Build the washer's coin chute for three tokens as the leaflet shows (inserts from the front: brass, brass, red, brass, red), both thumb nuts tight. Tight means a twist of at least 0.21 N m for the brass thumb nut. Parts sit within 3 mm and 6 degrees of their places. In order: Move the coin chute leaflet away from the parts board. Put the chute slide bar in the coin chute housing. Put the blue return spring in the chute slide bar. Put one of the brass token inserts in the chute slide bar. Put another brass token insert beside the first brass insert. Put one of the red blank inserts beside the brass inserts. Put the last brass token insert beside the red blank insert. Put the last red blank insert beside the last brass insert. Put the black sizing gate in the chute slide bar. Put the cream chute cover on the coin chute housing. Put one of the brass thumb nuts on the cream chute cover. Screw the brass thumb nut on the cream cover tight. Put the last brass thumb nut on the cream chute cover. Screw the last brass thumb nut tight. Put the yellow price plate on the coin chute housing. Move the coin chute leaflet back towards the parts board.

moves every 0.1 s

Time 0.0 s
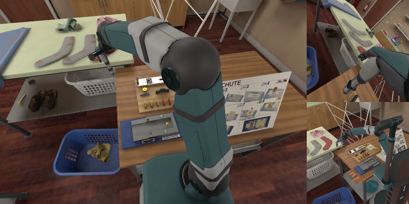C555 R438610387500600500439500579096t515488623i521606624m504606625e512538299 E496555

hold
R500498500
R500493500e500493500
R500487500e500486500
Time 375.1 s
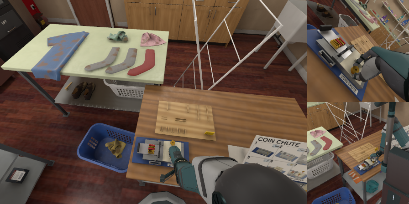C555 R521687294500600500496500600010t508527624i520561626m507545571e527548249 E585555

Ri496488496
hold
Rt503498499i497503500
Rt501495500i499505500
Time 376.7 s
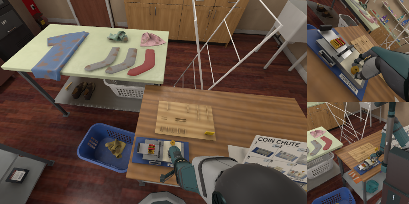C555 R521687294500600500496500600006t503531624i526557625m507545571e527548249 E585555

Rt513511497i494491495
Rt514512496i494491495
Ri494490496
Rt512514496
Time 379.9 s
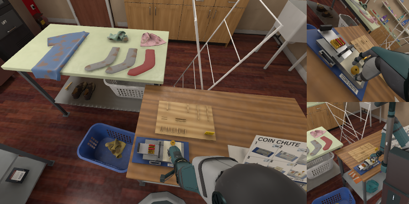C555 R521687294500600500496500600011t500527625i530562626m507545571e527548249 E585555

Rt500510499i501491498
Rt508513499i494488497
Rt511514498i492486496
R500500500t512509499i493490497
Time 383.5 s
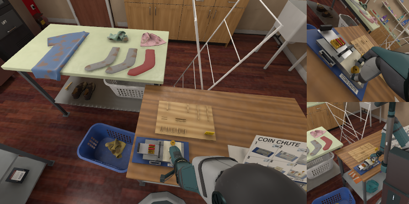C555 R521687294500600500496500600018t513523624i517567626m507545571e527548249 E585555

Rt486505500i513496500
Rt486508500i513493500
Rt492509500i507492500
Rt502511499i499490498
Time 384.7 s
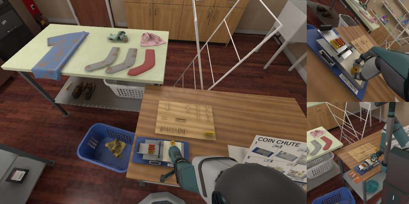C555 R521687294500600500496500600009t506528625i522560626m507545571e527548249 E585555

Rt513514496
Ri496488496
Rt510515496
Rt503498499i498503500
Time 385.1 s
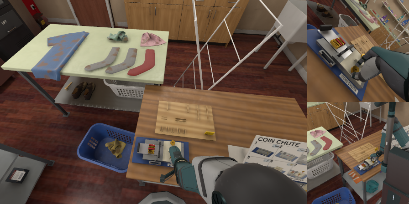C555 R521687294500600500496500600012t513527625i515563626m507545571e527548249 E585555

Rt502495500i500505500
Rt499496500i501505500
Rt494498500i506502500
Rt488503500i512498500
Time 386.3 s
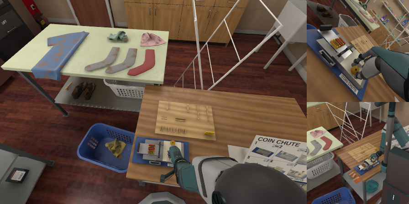C555 R521687294500600500496500600004t502532625i527556626m507545571e527548249 E585555

Rt513510498i494491496
Rt513511497i493491495
Rt514512496
Rt514513496i495489495
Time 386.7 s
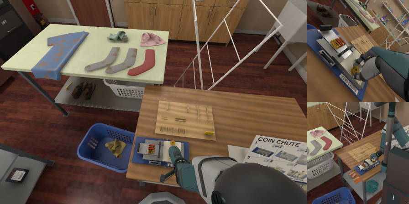C555 R521687294500600500496500600010t507528624i521561626m507545571e527548249 E585555

Ri496488496
Rt511515496
Rt505500500i497502500
Rt503497499i498504499
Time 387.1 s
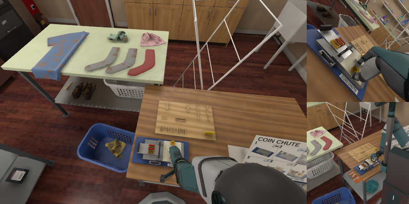C555 R521687294500600500496500600014t513526625i516564626m507545571e527548249 E585555

Rt502496499i500505499
Rt497497500i504503500
Rt490500500i509500500
Rt485505500i513495500
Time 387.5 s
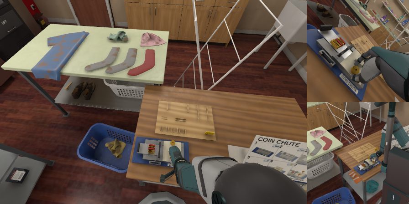C555 R521687294500600500496500600018t507523624i522567625m507545571e527548249 E585555

Rt486508500i512492500
Rt494509500i506491500
Rt504512499i498489498
Rt511514499i493486496
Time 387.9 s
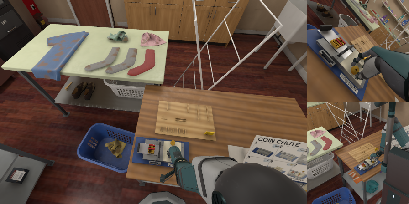C555 R521687294500600500496500600003t499533624i529556625m507545571e527548249 E585555

Rt513509500i493490497
Ri494491497
Rt512509498i494491496
Rt512509498i494491496
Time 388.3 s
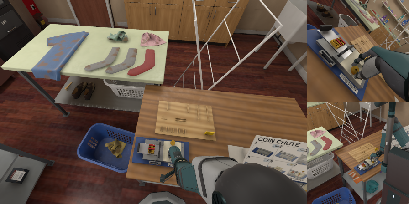C555 R521687294500600500496500600005t502531625i526558626m507545571e527548249 E585555

Rt513510497
Rt514511497i494490495
Rt514512496i495489495
Rt513514496i495488495
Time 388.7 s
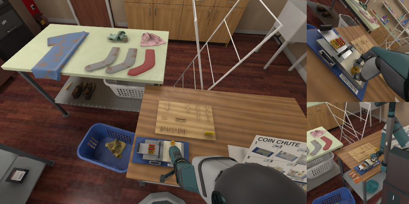C555 R521687294500600500496500600011t508527624i520562626m507545571e527548249 E585555

Rt512515496
Rt505500500i496501500
Rt504498500i498503500
Rt502496500i499505500
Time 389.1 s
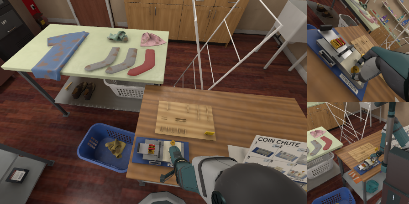C555 R521687294500600500496500600015t514525625i515565626m507545571e527548249 E585555

Rt499497499i502503499
Rt493499500i507501500
Rt487504500i512497500
Rt485508500i513493500
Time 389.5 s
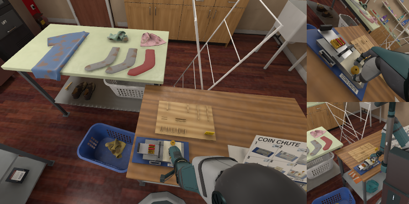C555 R521687294500600500496500600016t504525625i525565626m507545571e527548249 E585555

Rt491509500i509492500
Rt500510500i501490499
Rt508513499i494487497
Rt511513498i492486495
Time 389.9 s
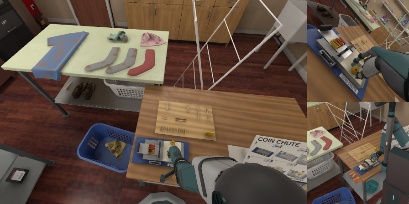C555 R521687294500600500496500600003t500533625i529556625m507545571e527548249 E585555

Rt513509499i494490497
hold
R500500500t513509498i494491496
Rt513510497i493491495
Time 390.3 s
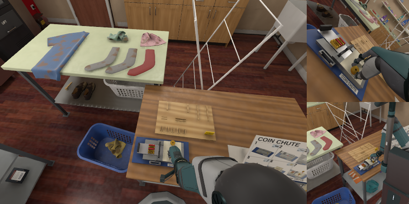C555 R521687294500600500496500600006t502531624i526558626m507545571e527548249 E585555

Rt514510497
Rt514512496i494490495
Rt513513496i495489495
Rt512514496
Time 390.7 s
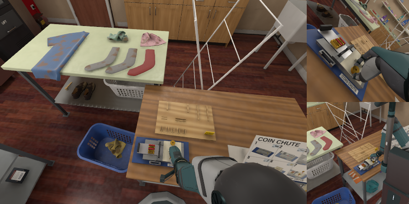C555 R521688294500600500496500600012t509527624i518562625m507545571e527548249 E585555

Rt511515496i498487496
Rt504499500i497502500
Rt503496500i499504500
Rt500496500i500504500
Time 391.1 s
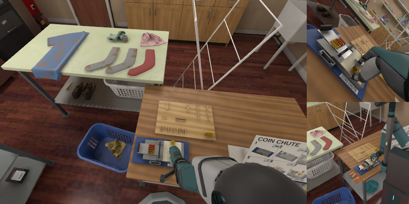C555 R521687294500600500496500600016t514524624i515566626m507545571e527548249 E585555

Rt495498500i505502500
Rt489502500i511498500
Rt485506500i514494500
Rt488508500i512493500
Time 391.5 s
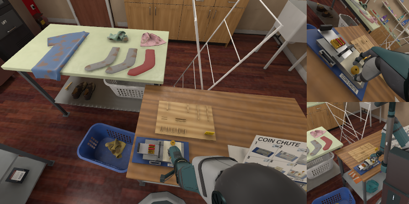C555 R521687294500600500496500600013t501526625i528563626m507545571e527548249 E585555

Rt496509499i504492499
Rt505512499i496489498
Rt511514498i492486496
Rt513509500
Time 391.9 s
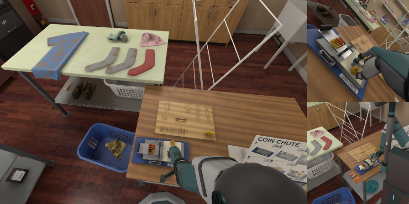C555 R521687294500600500496500600003t500533624i529557625m507545571e527548249 E585555

Rt512509499i494490496
Rt512509499
Rt513510498i494491496
Rt513511497i493490495
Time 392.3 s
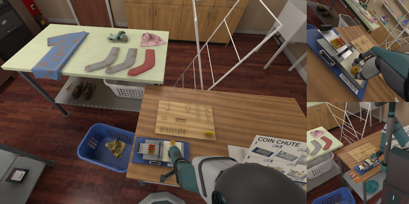C555 R521687294500600500496500600007t503530625i526559626m507545571e527548249 E585555

Rt514512496i493490495
Rt513513496i494489495
Rt511515495i495488495
Rt510516496
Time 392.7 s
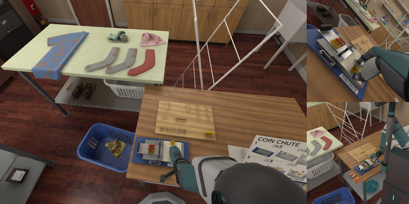C555 R521688294500600500496500600012t512526625i517563626m507545571e527548249 E585555

Rt503501500i496501500
Rt502498499i499503500
Rt501496499i500505500
Rt498498500i503503500
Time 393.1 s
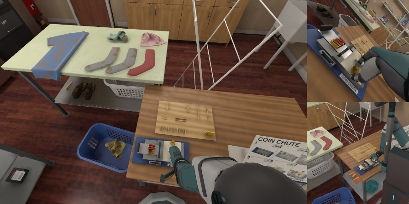C555 R521687294500600500496500600016t514524624i515566626m507545571e527548249 E585555

Rt491500500i508500500
Rt486505500i513495500
Rt485508500i513493500
Rt492509500i507492500
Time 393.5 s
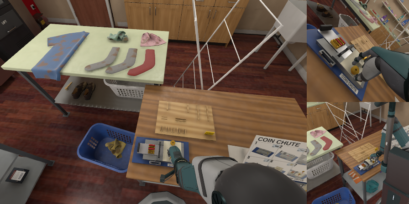C555 R521687294500600500496500600013t501526624i528563626m507545571e527548249 E585555

Rt502511499i499490498
Rt510513498i494487496
Rt512513498i493487495
Rt513508500i494491497
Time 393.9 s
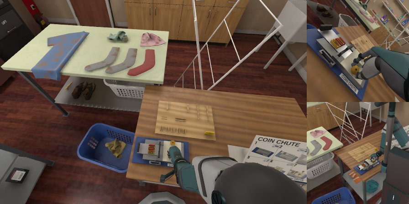C555 R521688294500600500496500600002t500533624i528556625m507545571e527548249 E585555

Rt513508500
Rt513509498i494491496
Rt513510498i494491496
Rt514511496i494490495
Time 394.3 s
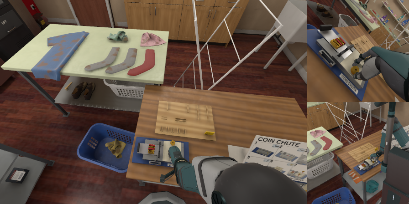C555 R521687294500600500496500600008t504529625i524559626m507545571e527548249 E585555

Ri494490495
Rt513513496
Ri496488496
Rt509515496
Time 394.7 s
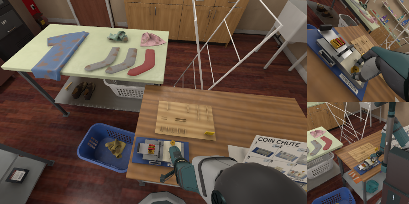C555 R521688294500600500496500600012t512527624i516562626m507545571e527548249 E585555

Rt503498499i498503500
Rt501495500i499505500
Rt499496500i501505500
Rt494498500i506502500
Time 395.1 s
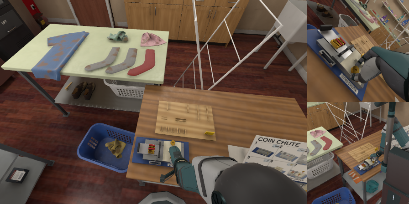C555 R521687294500600500496500600018t513523624i516567626m507545571e527548249 E585555

Rt488503500i512498500
Rt486507500i514494500
Rt489509500i510492500
Rt498510500i502491499
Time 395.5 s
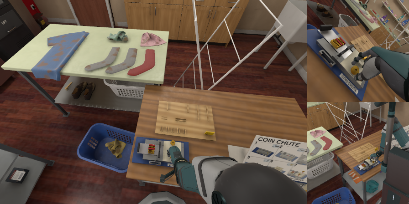C555 R521687294500600500496500600008t498530624i531561626m507545571e527548249 E585555

Rt507512499i495488497
Rt511513498i492486496
Rt512508499i494490497
Rt512508499i495491497
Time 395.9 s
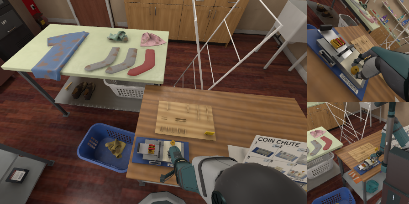C555 R521687294500600500496500600003t501533624i527556626m507545571e527548249 E585555

Rt513508499i495491496
Rt513509498i494491496
Rt514510497i494491495
Ri494490495
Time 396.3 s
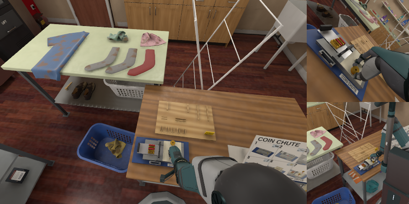C555 R521687294500600500496500600009t505529624i523560626m507545571e527548249 E585555

Rt513513496i495489495
Rt512514496i496488496
Rt511515496
Rt504499500i497502500
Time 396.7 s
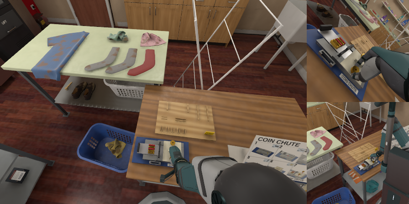C555 R521688294500600500496500600012t512527624i516562626m507545571e527548249 E585555

Rt503496500i499504500
Ri500505500
Rt497498500i504503500
Rt490501500i509500500
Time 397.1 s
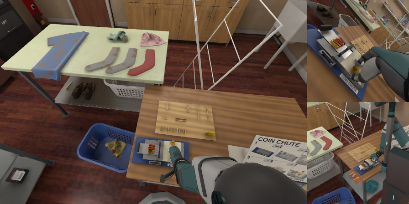C555 R521687294500600500496500600018t512523625i518567626m507545571e527548249 E585555

Rt485505500i513495500
Rt486508500i512492500
Rt494509499i506492499
Rt504511499i498489498
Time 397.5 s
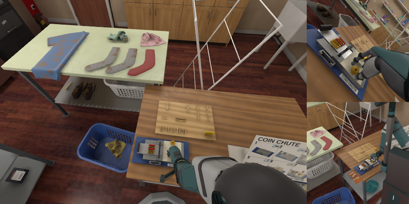C555 R521687294500600500496500600005t498532624i531559625m507545571e527548249 E585555

Rt511514498i493486496
Rt513509500i493489497
Rt512508499
Rt512508499i494491496
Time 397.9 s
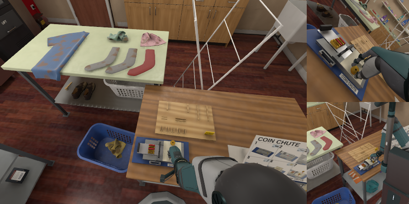C555 R521687294500600500496500600004t501532625i527557626m507545571e527548249 E585555

R500501500t512509498
Rt513510497i494491495
Rt514511497i494490495
Rt514512496i494490495
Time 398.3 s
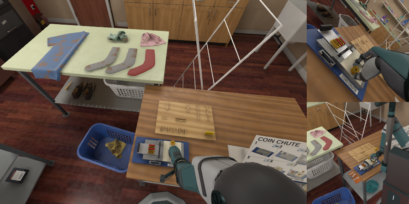C555 R521688294500600500496500600009t505528624i522560626m507545571e527548249 E585555

Rt514513496i495489495
Ri496488496
Rt506500500i496501500
Rt503498500i498503500
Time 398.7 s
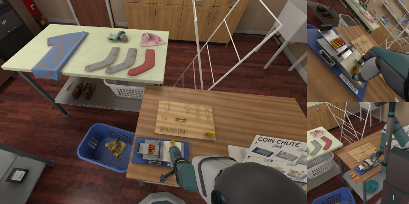C555 R521688294500600500496500600014t513526624i515564626m507545571e527548249 E585555

Rt502496500i500505500
Rt499497500i502503500
Rt493499500i508501500
Rt487504500i513496500
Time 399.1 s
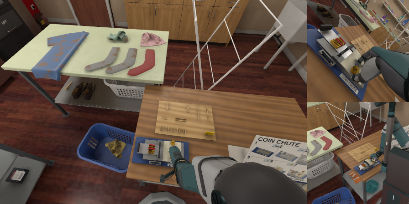C555 R521688294500600500496500600018t510523624i520567626m507545571e527548249 E585555

Rt485508500i513493500
Rt490509500i508492500
Rt500510499i501491498
Rt509513499i495487497
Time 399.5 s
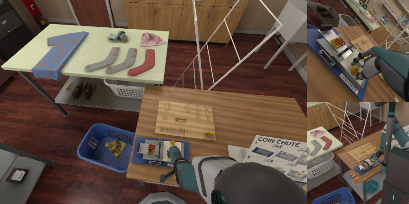C555 R521688294500600500496500600004t499532624i530557625m507545571e527548249 E585555

Rt512513498i493486496
Rt513509499i494490497
Ri493491496
Rt513509499
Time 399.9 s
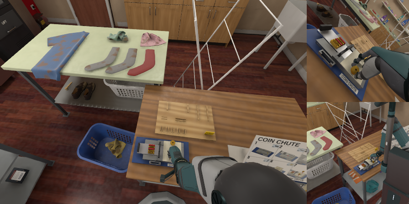C555 R521688294500600500496500600005t501531624i527557626m507545571e527548249 E585555

Rt513510498i493491496
Rt514511497i494490495
Rt514512496i494490495
Rt514513496i495489495
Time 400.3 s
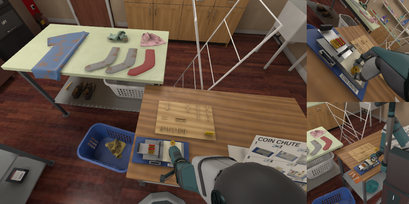C555 R521688294500600500496500600010t507528624i521561626m507545571e527548249 E585555

Ri496488496
Rt511515496
Rt504500500i497502500
Rt502497499i498504499
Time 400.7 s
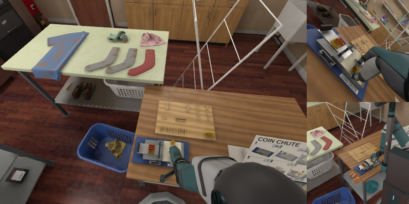C555 R521688294500600500496500600014t514525625i516564626m507545571e527548249 E585555

Rt500496499i500504499
Rt495498500i505502500
Rt489502500i511499500
Rt486506500i514494500
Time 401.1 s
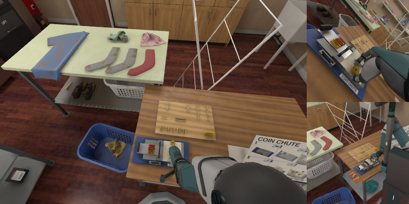C555 R521688294500600500496500600017t506524624i523566625m507545571e527548249 E585555

Rt488508500i512492500
Rt496509500i504491500
Rt505512499i496489498
Rt511514499i492486496
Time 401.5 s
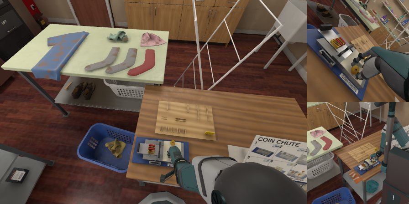C555 R521688294500600500496500600003t500532624i529556625m507545571e527548249 E585555

Rt513510499i493490496
Rt512509499
Rt512509498i494491496
Rt512510498i494491496
